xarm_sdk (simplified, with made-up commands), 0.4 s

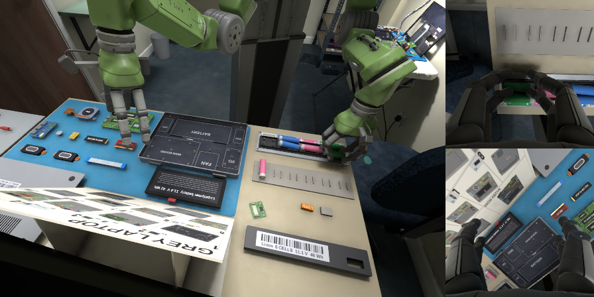R 332 -518 1027, 17 -21 -96, -94 -34 -9, 126, tips 18 -74 147, 18 74 147, -18 74 147, -18 -74 147. L 416 31 863, 8 -4 -100, -43 -90 0, 23, tips 18 20 147, 18 -20 146, -18 -19 146, -18 19 146. Base. Camera 710 -392 1337, -63 15 -76, 23 97 1
right.set_servo_cartesian([331.7, -517.8, 1027.4, -174.6, -14.9, -71.4])
right.set_gripper_position(850)
right.move_thumb(18.4, -73.8, 146.7)
right.move_index(18.4, 73.7, 146.7)
right.move_middle(-18.4, 73.7, 146.7)
right.move_ring(-18.4, -73.7, 146.7)
left.set_servo_cartesian([416.0, 30.6, 862.6, -179.9, -5.0, -25.5])
left.set_gripper_position(157)
left.move_thumb(18.4, 19.5, 146.6)
left.move_index(18.4, -19.7, 146.5)
left.move_middle(-18.4, -19.5, 145.6)
left.move_ring(-18.4, 19.5, 145.5)
base.move(0.0, 0.0, 0.0)

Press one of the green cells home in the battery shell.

right.set_servo_cartesian([333.6, -517.7, 1027.1, -174.7, -14.9, -71.3])
right.move_index(18.4, 73.6, 146.7)
left.set_servo_cartesian([404.2, 36.4, 874.3, -179.9, -5.1, -25.8])
left.set_gripper_position(160)
left.move_thumb(18.4, 19.7, 146.7)
left.move_index(18.4, -19.9, 146.0)
left.move_middle(-18.4, -21.4, 147.7)
left.move_ring(-18.4, 20.5, 147.5)
base.move(-0.1, 0.0, 0.0)
